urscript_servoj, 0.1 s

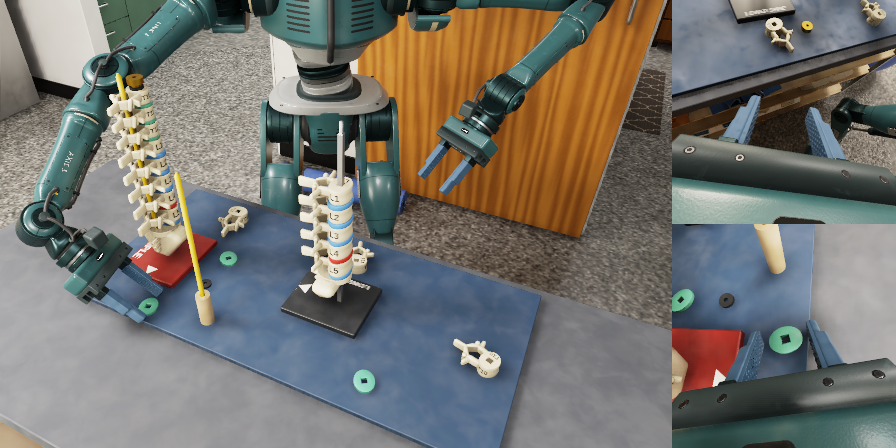R joints 66 38 -92 29 -35 71 -106, 584 -328 26, 17 70 -69, 97 -23 0, 52. L joints 92 83 -124 131 -98 21 -19, 356 200 113, 35 -62 -70, -87 -49 0, 55. Torso joints 381. Base. Camera 1246 -26 701, -79 3 -61, 3 100 0
servoj([1.1513, 0.6711, -1.5997, 0.5082, -0.6052, 1.2407, -1.8571]) # right
rq_move(134) # right
servoj([1.6059, 1.4463, -2.1725, 2.2884, -1.7021, 0.3658, -0.3330]) # left
rq_move(127) # left
set_torso([0.381])
set_base([0.000, 0.000, 0.0000])

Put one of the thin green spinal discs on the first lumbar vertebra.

servoj([1.1538, 0.6758, -1.6044, 0.5218, -0.6117, 1.2299, -1.8503]) # right
rq_move(187) # right
set_base([0.000, 0.000, 0.0002])
